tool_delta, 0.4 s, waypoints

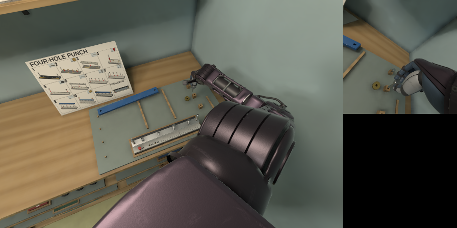R 111 604 512, 0 100 0, -9 0 100, 9, tips 12 29 104, 20 50 106, 5 51 105, -9 36 48, -18 34 44. Base. Head -48 60. Camera 762, 0 87 49, 100 0 0

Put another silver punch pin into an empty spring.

R572422497500500481491t502509497i499494498m499496498r500500499l500500499 E501500
